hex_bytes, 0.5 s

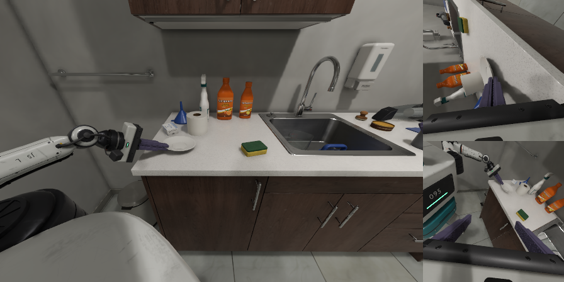R 243 91 97, -57 65 51, 51 -21 84, 128. L -197 327 496, 63 51 59, -37 86 -35, 2. Camera 359, 0 52 86, 100 0 0

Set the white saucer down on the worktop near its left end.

80080080080080080000080282C81880E7F87FDD82
